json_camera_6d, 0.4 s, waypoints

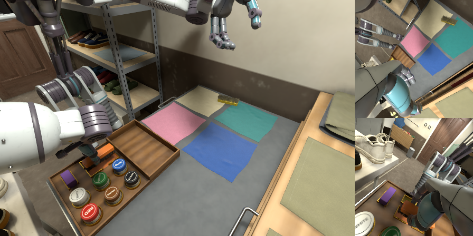R -322 147 649, 2 77 64, -74 -42 52, 29, tips 22 32 153, 30 81 154, 6 81 155. L 170 -226 458, 31 93 -20, 57 -35 -74, 59, tips 22 -18 153, 30 -97 154, 5 -98 155. Base. Camera 606, -2 -77 -64
{"right": {"position": [-0.322, 0.147, 0.649], "rotation": [-0.667, 0.485, -0.566, -0.745, -0.418, 0.520], "gripper": 0.029, "thumb": [0.022, 0.032, 0.153], "index": [0.030, 0.081, 0.154], "middle": [0.006, 0.081, 0.155]}, "left": {"position": [0.170, -0.226, 0.458], "rotation": [0.760, -0.113, 0.640, 0.573, -0.348, -0.742], "gripper": 0.059, "thumb": [0.022, -0.018, 0.153], "index": [0.030, -0.097, 0.154], "middle": [0.005, -0.098, 0.155]}, "base": [0.000, 0.000, 0.000]}

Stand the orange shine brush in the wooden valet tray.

{"right": {"position": [-0.321, 0.154, 0.655], "rotation": [-0.667, 0.485, -0.565, -0.745, -0.418, 0.521], "gripper": 0.014, "thumb": [0.022, 0.048, 0.149], "index": [0.030, 0.071, 0.151], "middle": [0.006, 0.074, 0.153]}, "left": {"position": [0.170, -0.226, 0.459], "rotation": [0.760, -0.113, 0.640, 0.573, -0.347, -0.742], "gripper": 0.059, "thumb": [0.022, -0.018, 0.153], "index": [0.030, -0.097, 0.154], "middle": [0.005, -0.097, 0.154]}, "base": [0.000, 0.000, 0.000]}
